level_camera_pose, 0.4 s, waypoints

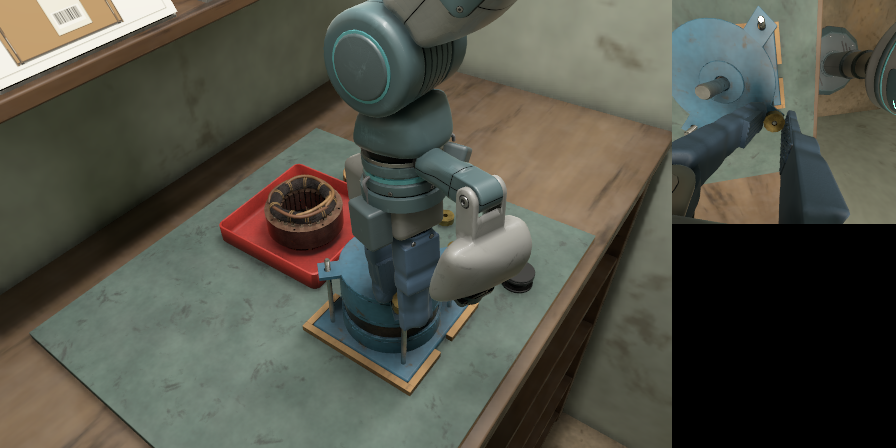R 46 423 349, 6 99 -11, 50 -13 -86, 24. Camera 545, -4 66 75, 100 6 0
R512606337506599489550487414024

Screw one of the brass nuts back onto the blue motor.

R509606337493599488457486411000
